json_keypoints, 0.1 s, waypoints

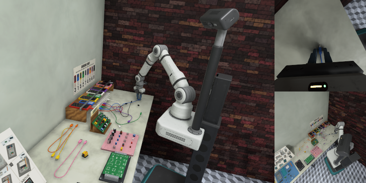R 542 -295 819, -2 -13 -99, -98 22 -1, 22. Base. Camera -156 1207 1549, 40 -84 -37, -87 -47 12
{"arm": {"points": [544.3, -279.5, 937.8, 562.5, -299.7, 819.0, 521.0, -290.4, 818.7]}, "base": [0.0, 0.0, 0.000]}

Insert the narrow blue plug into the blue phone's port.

{"arm": {"points": [544.3, -279.5, 931.8, 562.5, -299.7, 813.0, 521.0, -290.4, 812.7]}, "base": [0.5, 0.0, 0.001]}
